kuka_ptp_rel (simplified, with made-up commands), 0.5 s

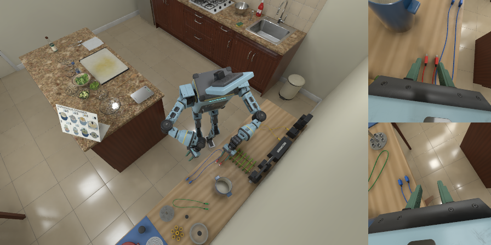R joints 107 50 -98 107 -120 105 132, 497 -365 156, 15 -56 -82, -97 -24 -1, 40. L joints 92 17 -86 84 -110 51 7, 563 -58 104, 29 -52 -80, -88 -47 -1, 41. Torso joints 467. Base. Camera 1028 -520 1643, -51 12 -85, 26 97 -2

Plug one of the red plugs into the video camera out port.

R: PTP_REL {A1 -0.41, A2 -1.41, A3 0.02, A4 -2.83, A5 -0.43, A6 -0.91, A7 -1.11}
L: PTP_REL {A1 -4.81, A2 -2.60, A3 -1.03, A4 -5.94, A5 -5.01, A6 -5.85, A7 1.43}
